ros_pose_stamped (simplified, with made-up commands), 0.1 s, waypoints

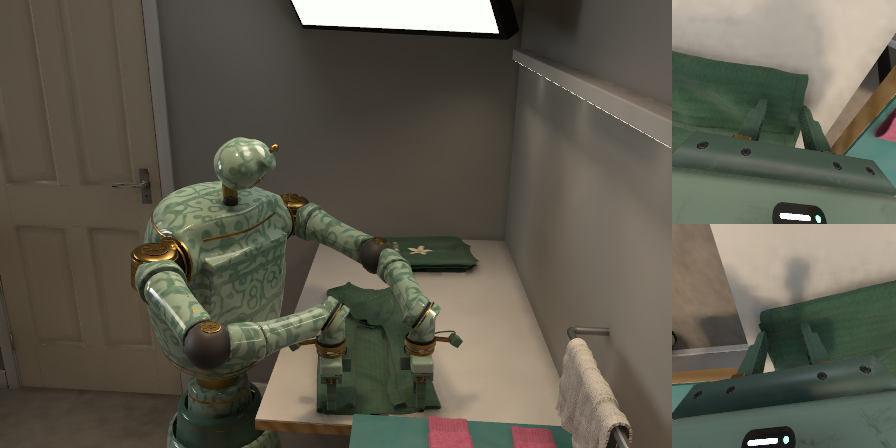R 470 -76 846, 0 0 -100, -61 79 0, 46. L 630 49 847, 1 1 -100, 59 -81 0, 46. Base. Camera 1228 -1074 1708, -56 76 -33, 81 59 -1
right_pose: {position: {x: 0.4698, y: -0.0763, z: 0.8461}, orientation: {x: 0.321, y: -0.947, z: 0.000, w: 0.000}}
right_gripper: {position: 0.0459}
left_pose: {position: {x: 0.6301, y: 0.0490, z: 0.8471}, orientation: {x: -0.951, y: -0.310, z: -0.005, w: 0.004}}
left_gripper: {position: 0.0460}
base: {forward: 0.0000, left: 0.0000, turn_left: 0.000}

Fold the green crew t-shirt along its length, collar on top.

right_pose: {position: {x: 0.4703, y: -0.0765, z: 0.8362}, orientation: {x: 0.323, y: -0.947, z: 0.001, w: 0.000}}
left_pose: {position: {x: 0.6297, y: 0.0488, z: 0.8377}, orientation: {x: -0.951, y: -0.310, z: -0.006, w: -0.004}}
